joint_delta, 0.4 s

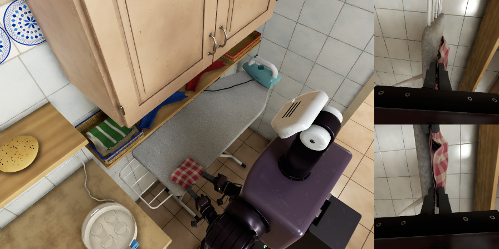R joints -9 12 -62 61 61 21 -54, 383 -72 886, 98 14 -11, 10 2 99, 7. L joints -4 9 -72 55 66 16 -50, 382 39 884, 98 -17 -10, 10 -2 99, 4. Torso joints 944. Base. Camera 41 399 2140, 40 -42 -81, -74 -68 -2

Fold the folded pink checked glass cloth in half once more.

R500505502502499500503502 L500501500501499498498497 B500500500
